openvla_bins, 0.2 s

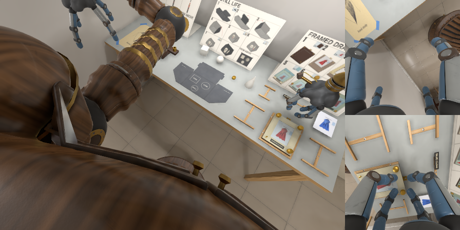R 631 -35 716, 1 44 90, 99 11 -6, 44, tips 0 -32 179, 32 0 179, 0 32 179, -32 0 179. L -358 -398 660, 0 43 90, 89 41 -20, 195, tips 0 110 179, 110 0 179, 0 -110 179, -110 0 179. Base. Camera 742, 0 -43 -90

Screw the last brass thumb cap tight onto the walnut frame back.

109 103 128 129 97 66 57 128 128 128 128 128 128 128 128 128 128 128 128 128 128 128 128 128 128 255 128 128 128 128 128 128 128 128 128 128 128 128 128 128 128
